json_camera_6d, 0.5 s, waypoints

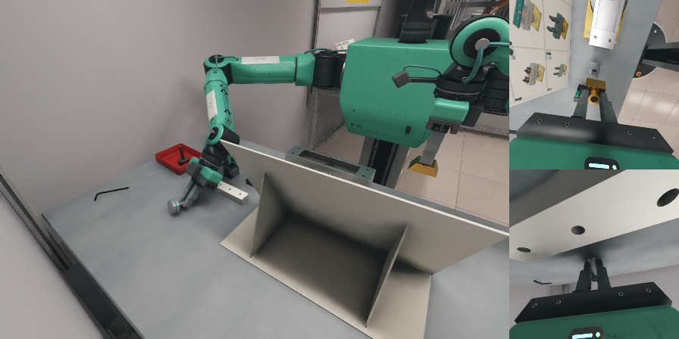R -198 92 699, -53 85 2, 64 42 -65, 11. L 357 -30 499, 2 83 55, 60 -45 66, 22. Base. Camera 474, -2 -83 -55
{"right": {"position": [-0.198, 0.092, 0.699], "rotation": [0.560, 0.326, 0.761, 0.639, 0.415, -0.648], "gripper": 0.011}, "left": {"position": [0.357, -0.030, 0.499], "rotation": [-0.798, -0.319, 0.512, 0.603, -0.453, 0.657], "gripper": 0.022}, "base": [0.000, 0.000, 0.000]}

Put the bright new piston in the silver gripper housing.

{"right": {"position": [-0.187, 0.037, 0.668], "rotation": [0.699, 0.219, 0.681, 0.542, 0.458, -0.704], "gripper": 0.000}, "left": {"position": [0.357, -0.031, 0.499], "rotation": [-0.798, -0.319, 0.512, 0.603, -0.452, 0.657], "gripper": 0.000}, "base": [0.000, 0.000, 0.000]}
